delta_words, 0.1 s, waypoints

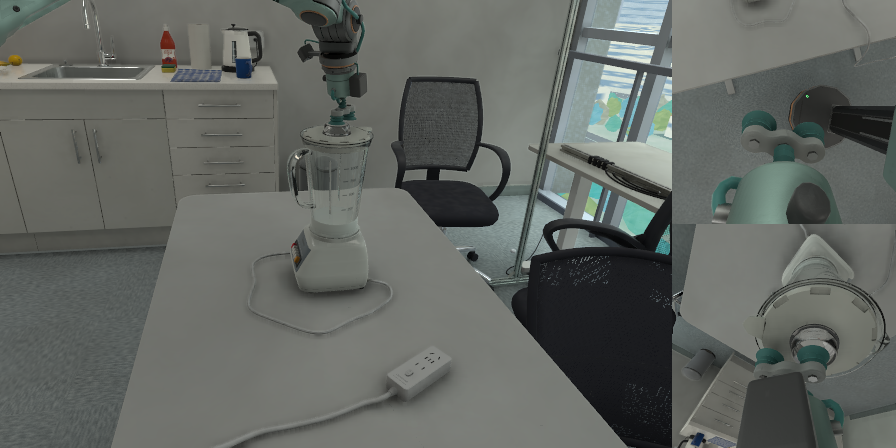R 23 220 916, 12 97 19, -47 22 -86, 0. L -554 47 856, 40 91 -13, -31 0 -95, 40. Camera 1303, 1 43 90, 100 -3 0

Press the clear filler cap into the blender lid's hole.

R right 4 down 28 away 2 tipaway 2 tipright 1 L left 1 near 1 tipaway 0
